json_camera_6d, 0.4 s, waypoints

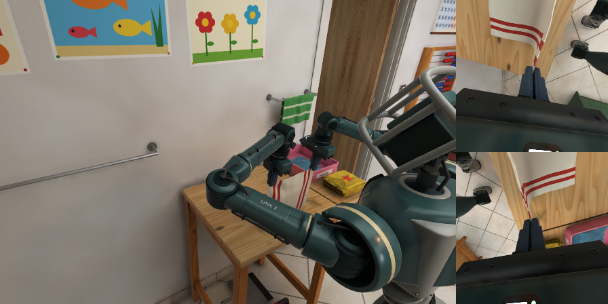R 352 61 1056, -7 83 55, -53 -50 68, 2. L 160 111 946, -9 83 56, 52 52 -68, 2. Base. Camera 762, 1 -90 -43
{"right": {"position": [0.352, 0.061, 1.056], "rotation": [-0.846, 0.243, -0.476, -0.529, -0.503, 0.684], "gripper": 0.002}, "left": {"position": [0.160, 0.111, 0.946], "rotation": [0.849, -0.224, 0.478, 0.519, 0.517, -0.681], "gripper": 0.002}, "base": [0.000, 0.000, 0.000]}

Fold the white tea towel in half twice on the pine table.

{"right": {"position": [0.326, 0.084, 1.117], "rotation": [-0.846, 0.242, -0.475, -0.531, -0.458, 0.713], "gripper": 0.000}, "left": {"position": [0.133, 0.136, 1.005], "rotation": [0.849, -0.224, 0.479, 0.524, 0.473, -0.708], "gripper": 0.000}, "base": [0.000, 0.000, 0.000]}
